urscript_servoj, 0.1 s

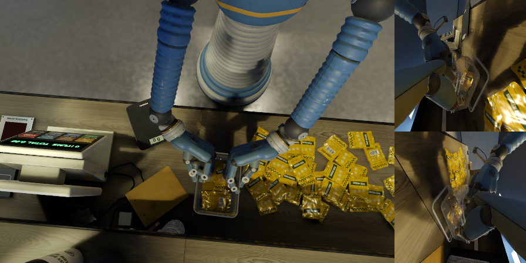R joints 102 -1 -12 70 -63 54 -22, 922 -213 86, 77 3 -64, 3 100 8, 0, tips 27 64 197, 30 88 200, 11 69 108, -18 66 96. L joints 99 -12 6 62 -60 34 -27, 926 -56 86, 77 -8 -64, 3 100 -9, 0, tips 27 -60 198, 37 -84 200, 7 -85 199, -22 -81 194. Torso joints 406. Camera 975 -214 1124, -23 -2 -97, -8 100 0
servoj([1.7743, -0.0170, -0.2091, 1.2304, -1.0945, 0.9420, -0.3892]) # right
rq_move(255) # right
set_thumb([0.027, 0.064, 0.197]) # right
set_index([0.030, 0.088, 0.200]) # right
set_middle([0.011, 0.069, 0.108]) # right
set_ring([-0.018, 0.066, 0.096]) # right
servoj([1.7302, -0.2025, 0.1117, 1.0782, -1.0394, 0.5990, -0.4764]) # left
rq_move(255) # left
set_thumb([0.027, -0.060, 0.198]) # left
set_index([0.037, -0.084, 0.200]) # left
set_middle([0.007, -0.085, 0.199]) # left
set_ring([-0.022, -0.081, 0.194]) # left
set_torso([0.406])

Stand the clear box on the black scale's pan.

servoj([1.8467, 0.0103, -0.2308, 1.3396, -1.1140, 0.9922, -0.4154]) # right
set_thumb([0.027, 0.072, 0.195]) # right
set_index([0.032, 0.077, 0.197]) # right
set_middle([0.011, 0.069, 0.103]) # right
set_ring([-0.018, 0.067, 0.092]) # right
servoj([1.8089, -0.2292, 0.1555, 1.1852, -0.9442, 0.5796, -0.5666]) # left
set_thumb([0.028, -0.070, 0.195]) # left
set_index([0.036, -0.077, 0.198]) # left
set_middle([0.007, -0.081, 0.198]) # left
